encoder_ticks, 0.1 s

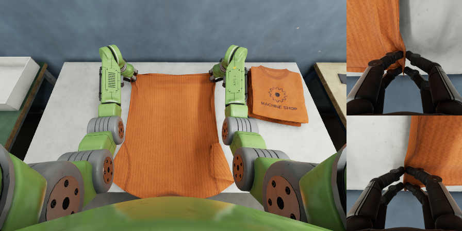R joints 6 24 16 63 155 98 49, 687 -235 73, 37 6 -93, -11 99 2, 0, tips 18 -5 148, 18 10 148, -18 7 148, -18 -8 148. L joints 6 23 21 59 156 97 49, 688 233 74, 37 -5 -93, 12 99 -1, 0, tips 19 8 148, 18 -8 149, -18 -10 148, -18 6 149. Torso joints 745. Base. Head 0 63. Camera 100 -1 771, 45 0 -89, 0 -100 0
2112,2326,2229,2767,3815,3167,2601,0,18,-5,148,18,10,148,-18,7,148,-18,-8,148,2111,2308,2282,2721,3820,3154,2601,0,19,8,148,18,-8,149,-18,-10,148,-18,6,149,745,0,0,2048,2048,2766

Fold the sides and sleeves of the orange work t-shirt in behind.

2113,2324,2232,2770,3813,3170,2599,0,19,16,137,18,-19,133,-18,-19,133,-18,19,133,2112,2306,2285,2724,3817,3157,2598,0,19,-13,138,18,22,132,-18,17,133,-18,-23,132,745,22,0,2049,2048,2765
